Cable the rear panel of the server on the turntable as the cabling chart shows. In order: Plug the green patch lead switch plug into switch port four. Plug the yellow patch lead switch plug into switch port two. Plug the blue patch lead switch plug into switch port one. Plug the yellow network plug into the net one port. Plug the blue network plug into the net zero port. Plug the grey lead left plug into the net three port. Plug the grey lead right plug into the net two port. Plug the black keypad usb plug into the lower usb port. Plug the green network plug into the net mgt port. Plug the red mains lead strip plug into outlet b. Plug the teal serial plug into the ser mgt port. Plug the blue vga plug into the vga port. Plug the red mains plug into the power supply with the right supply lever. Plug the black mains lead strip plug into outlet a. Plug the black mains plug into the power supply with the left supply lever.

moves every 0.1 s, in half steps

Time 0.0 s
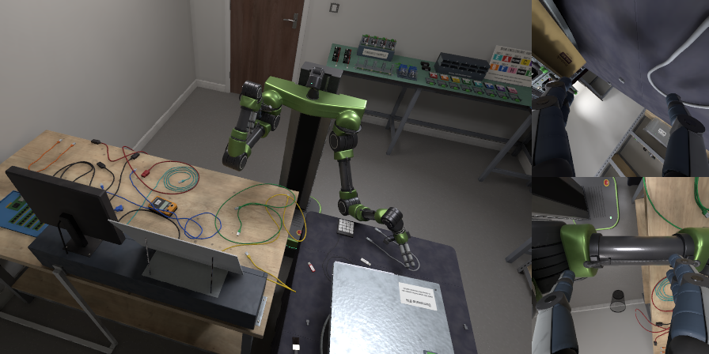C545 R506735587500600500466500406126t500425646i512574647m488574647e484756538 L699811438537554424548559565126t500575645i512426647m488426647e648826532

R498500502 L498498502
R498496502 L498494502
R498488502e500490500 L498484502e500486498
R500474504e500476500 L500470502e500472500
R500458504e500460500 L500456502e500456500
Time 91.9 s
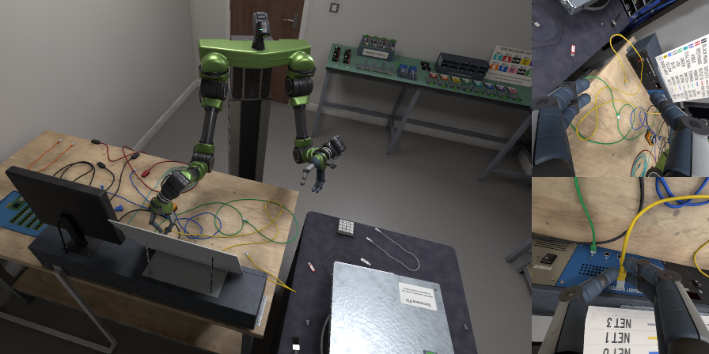C545 R416778441501593464599503510006t500489644i512512646m488512647e444767538 L570741483467563430430434474084t500551645i512450647m488450647e579780582

R500554502e500554498 L500554504e500556498
R500554502e500554498 L500554502e500556498
R500554502e500556498 L500556502e500556498
R500554502e500556498 L500556502e500556498
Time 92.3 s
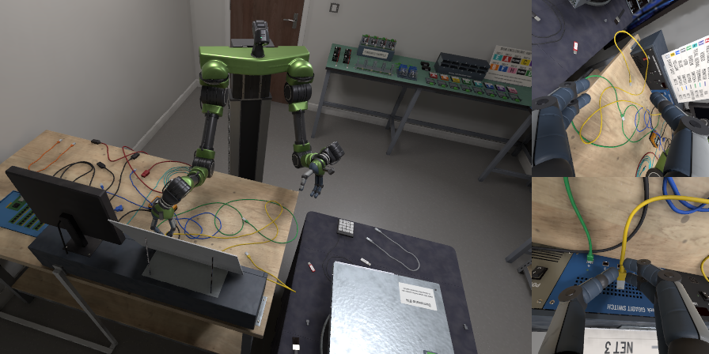C545 R416787441501593464599503510006t500489644i512512646m488512647e444775538 L570750483467563430430434474084t500551645i512450647m488450647e579789582

R500554502e500556498 L500556502e500556498
R500554502e500556498 L500554502e502556498
R500550502e500554496 L500550502e501554494
R500538502e499548494 L500538502e505548489
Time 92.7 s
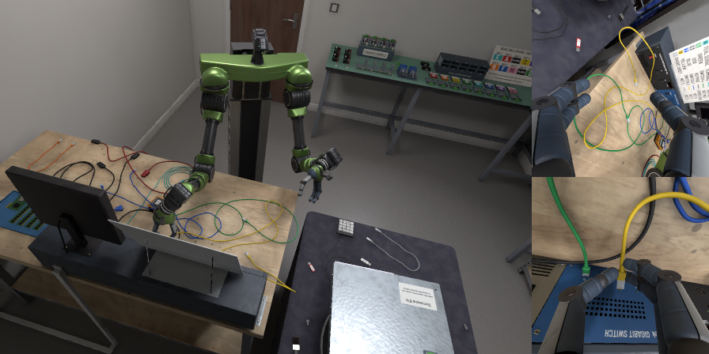C545 R416795441501593464599503510006t500489644i512512646m488512647e444784538 L570759483467563430430434474084t500551645i512450647m488450647e579798582

R500522502 L500524504
hold
L502502504
hold
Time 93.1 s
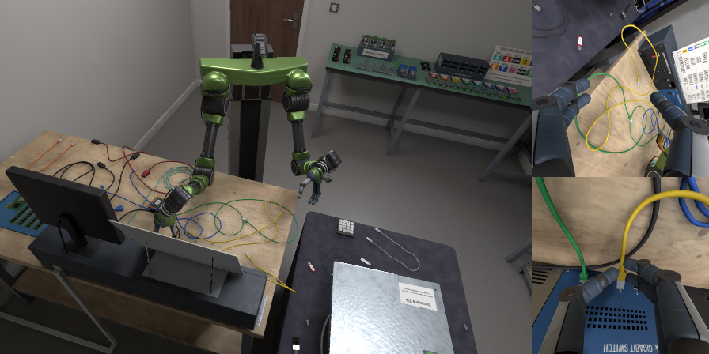C545 R416798441501593464599503510006t500489644i512512646m488512647e444788538 L570762483467563430430434474084t500551645i512450647m488450647e579802581

hold
hold
R513488527
R522480544
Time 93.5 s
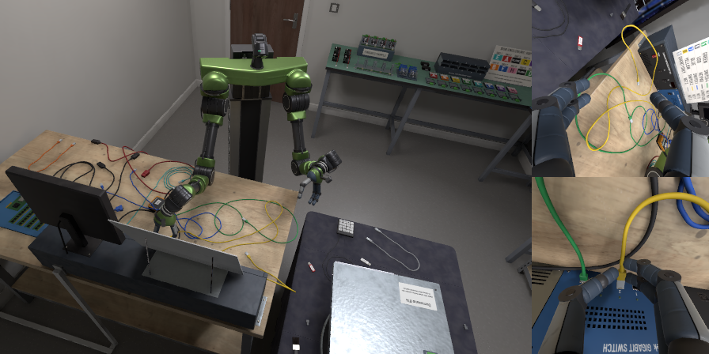C545 R416798442501593464599503510006t500489644i512512646m488512647e444789538 L570762483467563430430434474084t500551645i512450647m488450647e579802581

R518502528
R505534495
R496556470
R492558465
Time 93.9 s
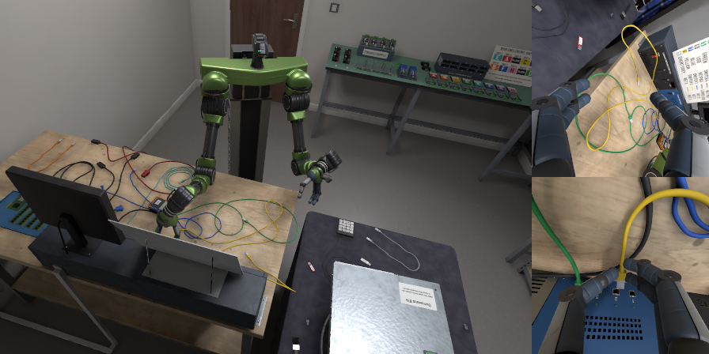C545 R417802442501593464599503510006t500489644i512512646m488512647e445791540 L570762483467563430430434474084t500551645i512450647m488450647e579802581

R493538477
hold
hold
Rt500513494i500487495m500486494
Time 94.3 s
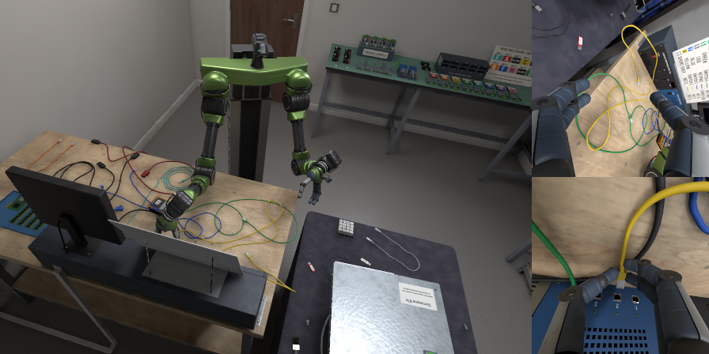C545 R417805440501593464599503510006t500489644i512512646m488512647e445790539 L570762483467563430430434474084t500551645i512450647m488450647e579802581

Rt500515493i500485494m500485493
Rt500517492i500484494m500483493
R500504498m500483492
R499504494
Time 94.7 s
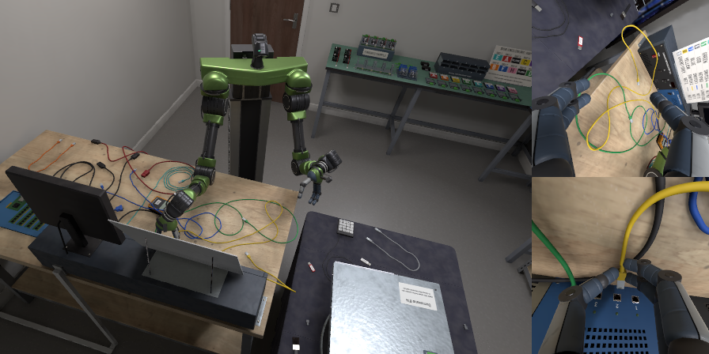C545 R417805440501593464599503510005t500490643i512512646m488512647e444790539 L570762483467563430430434474084t500551645i512450647m488450647e579802581

R497504490
R496502486498500500500
R496502484
R498502484498500498500
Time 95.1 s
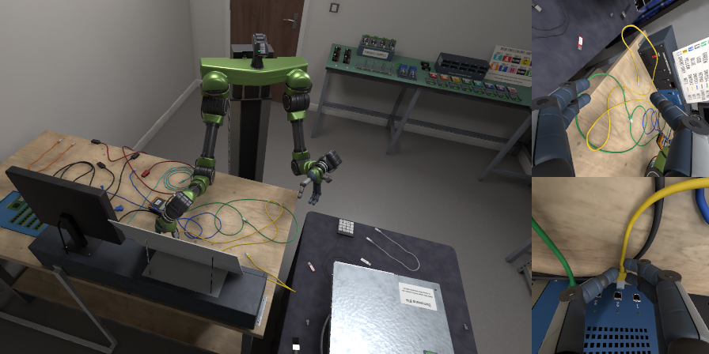C545 R417805438501593464599503510005t500490643i512512646m488512647e444789538 L570762483467563430430434474084t500551645i512450647m488450647e579802581

R498500484
R498500484
R498500484
R496498484
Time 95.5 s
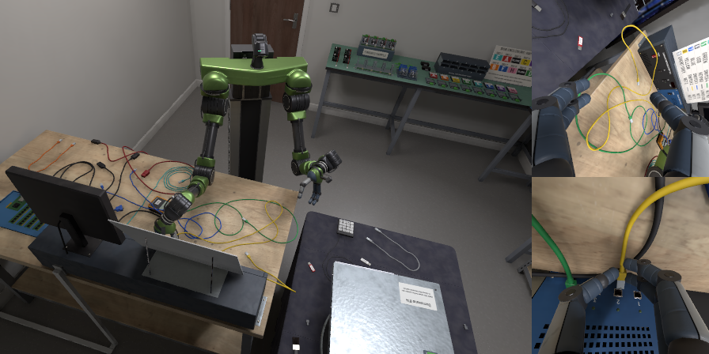C545 R416805435502593464599502510005t500490643i512512646m488512647e444787537 L570762483467563430430434474084t500551645i512450647m488450647e579802581

R496498484
R498498486498502498500
hold
R500498496t500514493i500486494m500485493
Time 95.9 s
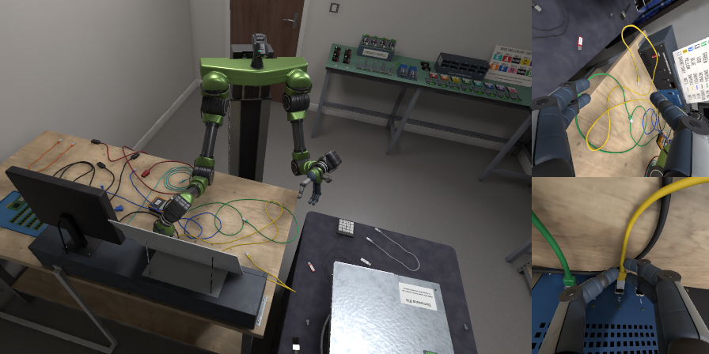C545 R416805433502593463600501510005t500490643i512512646m488512647e444786535 L570762483467563430430434474084t500551645i512450647m488450647e579802581

R500498498500500500500t500510496i500489496m500488495
R500498500
hold
Ri500488495
hold
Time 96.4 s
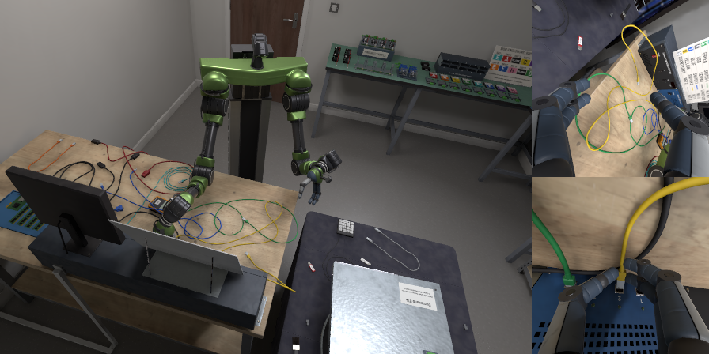C545 R416805433502593464600501510006t500489644i512512646m488512647e444785535 L570762483467563430430434474084t500551645i512450647m488450647e579802581

hold
R500496502502500500500
R500492504506500499500
R500490504508500497500
R500492504508500497500
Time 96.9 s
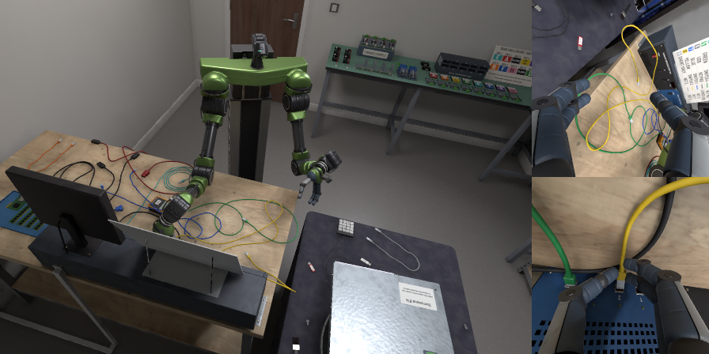C545 R416804433503594466600501510006t500489644i512512646m488512647e443784534 L570762483467563430430434474084t500551645i512450647m488450647e579802581

hold
hold
R500496502
hold
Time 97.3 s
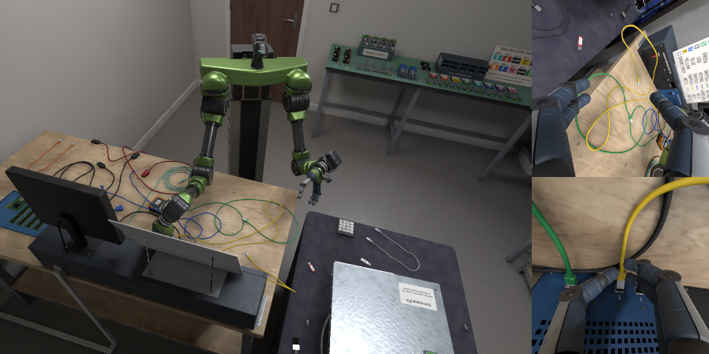C545 R416804433504595468600499510006t500489644i512512646m488512647e443783533 L570762483467563430430434474084t500551645i512450647m488450647e579802581

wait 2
R500494502
R502490500502500500500
R502490498
R501496496
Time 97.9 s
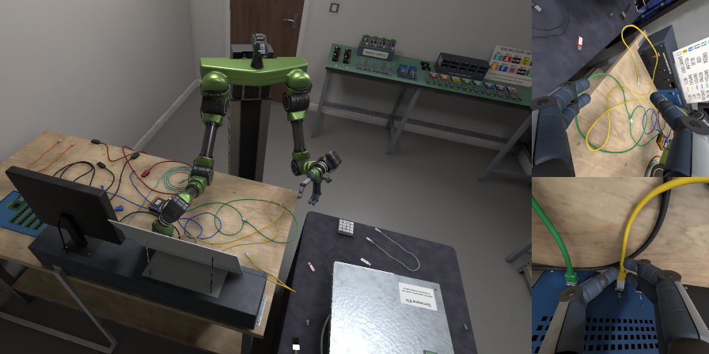C545 R416803433504595468600499510006t500489644i512512646m488512647e443782532 L570762483467563430430434474084t500551645i512450647m488450647e579802581

R501502494
R499502494
R500500496
R500498498t500512495i500487495m500487495
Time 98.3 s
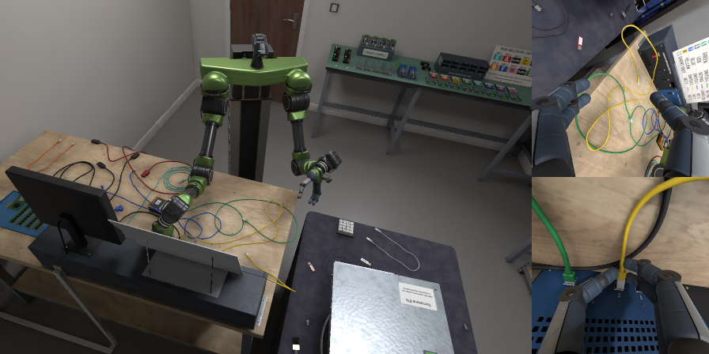C545 R416804432504595469600499510006t500489644i512512646m488512647e443781531 L570762483467563430430434474084t500551645i512450647m488450647e579802581

Rt500514494i500486494m500486494
Rt500516492i500484493m500484493
Rt500517492i500483493m500483493
Rt500516492m500483492
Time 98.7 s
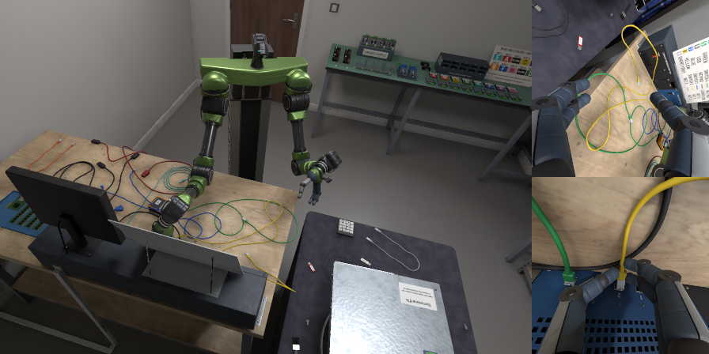C545 R416804432504595469600499510005t500490643i512512647m488512647e443781531 L570762483467563430430434474084t500551645i512450647m488450647e579802581

hold
R498496500500502498500
R498498502500504498500
R497498504500510498500
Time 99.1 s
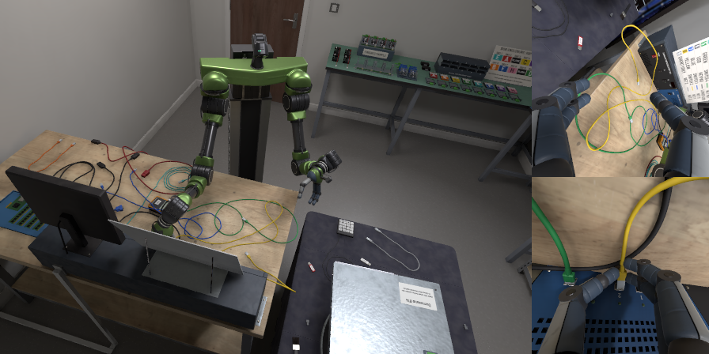C545 R416804432504595469600498509005t500490643i512512647m488513647e443781531 L570762483467563430430434474084t500551645i512450647m488450647e579802581

R497500504500514498500
R498500502500516498500
R500500502500516500500t500511496i500488495m500487495
R502498502500518502500
